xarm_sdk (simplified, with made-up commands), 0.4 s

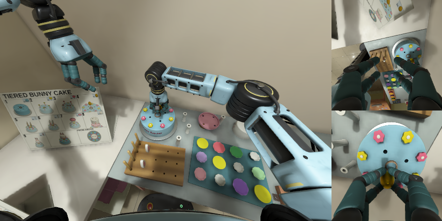R 533 29 141, 13 -1 -99, 2 100 -1, 3, tips 19 -8 130, 19 11 131, -19 12 131, -19 -11 131. L 443 233 362, -9 -16 -98, 89 -46 0, 29, tips 19 23 131, 19 -22 131, -19 -22 131, -19 23 131. Base. Camera 132 1 579, 66 -1 -75, -1 -100 0
right.set_servo_cartesian([533.3, 28.5, 140.7, -179.5, 7.3, 178.8])
right.set_gripper_position(20)
right.move_thumb(18.6, -8.2, 130.2)
right.move_index(18.6, 10.7, 130.6)
right.move_middle(-18.6, 12.4, 131.2)
right.move_ring(-18.6, -11.3, 130.7)
left.set_servo_cartesian([443.3, 233.5, 362.0, -179.8, 10.4, 62.9])
left.set_gripper_position(219)
left.move_thumb(18.6, 22.6, 131.2)
left.move_index(18.6, -22.3, 131.0)
left.move_middle(-18.6, -22.3, 131.0)
left.move_ring(-18.6, 22.7, 130.9)
base.move(0.0, 0.0, 0.0)

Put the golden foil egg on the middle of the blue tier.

right.set_servo_cartesian([527.6, 41.9, 128.0, -179.9, 7.2, 180.3])
right.set_gripper_position(2)
right.move_thumb(18.3, -5.0, 128.9)
right.move_index(18.6, 5.4, 128.7)
right.move_middle(-18.6, 5.6, 128.7)
right.move_ring(-18.6, -6.6, 128.8)
left.set_servo_cartesian([443.4, 233.0, 362.1, -179.8, 10.4, 62.9])
left.set_gripper_position(222)
left.move_thumb(18.6, 22.8, 131.3)
left.move_index(18.6, -22.7, 131.6)
left.move_middle(-18.6, -22.7, 131.6)
left.move_ring(-18.6, 22.8, 130.8)
base.move(-0.2, -0.2, 0.0)
